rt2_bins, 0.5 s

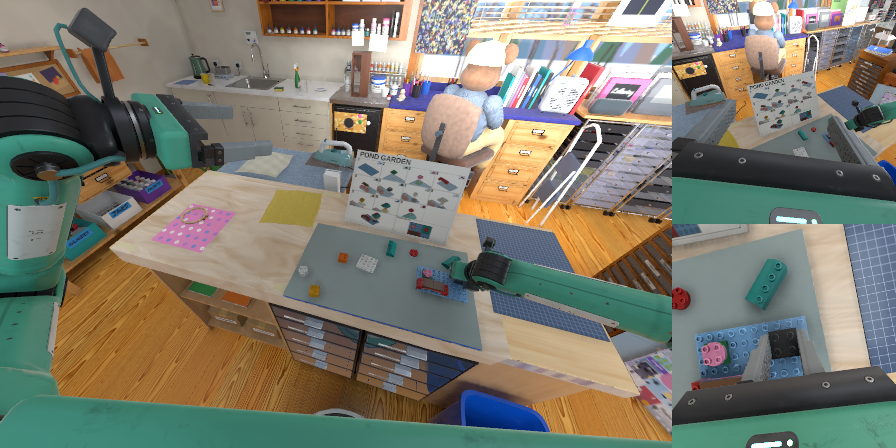R 566 -377 50, 47 -13 -88, -26 -97 1, 31. L 485 170 552, 72 -65 -26, -69 -70 -17, 110. Base. Camera 137 5 696, 71 4 -70, 6 -100 0

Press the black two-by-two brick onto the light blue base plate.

0 128 128 118 128 128 128 254 128 128 128 128 128 128 0 128 128 128
